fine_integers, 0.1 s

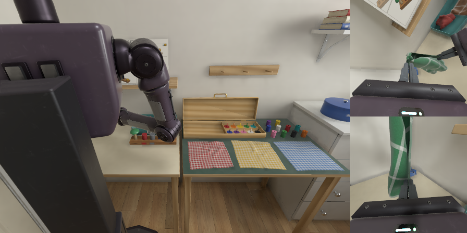R 537 83 1034, 75 59 -31, 64 -75 13, 2. L 532 149 1212, 78 -18 -60, -62 -30 -72, 2. Base. Camera -431 -201 1482, 86 -19 -48, -22 -97 -2
53697,8312,103406,-21367,-9058,-16271,177,53191,14946,121228,-19618,15639,-11302,236,0,0,0

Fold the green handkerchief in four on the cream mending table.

53737,8235,103356,-21376,-9055,-16264,0,53205,14928,121187,-19618,15647,-11289,504,6,12,-4
